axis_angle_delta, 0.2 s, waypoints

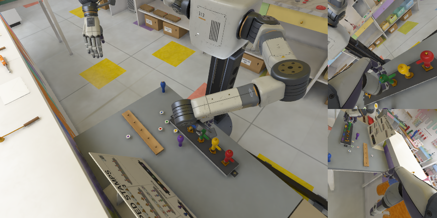R 540 -319 1112, 0 0 -100, 65 76 0, 96, tips 15 -12 123, 21 106 124, 4 106 125, -13 107 122, -28 104 102. L 488 271 959, 0 0 -100, 100 -1 0, 18, tips 20 -30 124, 24 -65 125, 5 -63 125, -10 -40 59, -21 -39 53. Base. Camera 885 500 1638, -42 -48 -77, -71 70 -5

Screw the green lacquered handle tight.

right position: 0.0 0.0 0.0; ring: 0.0 0.0 0.0
left position: 0.0 0.0 -0.2; rotation: 0.02 0.01 -1.00 2.3; gripper: 0.3; thumb: -0.4 -2.6 -1.0; index: -0.2 1.5 -0.5; middle: 0.0 0.9 -0.4; ring: 0.0 -0.1 -0.1; little: 0.0 0.0 -0.1
base: 0.0 0.0 0.0
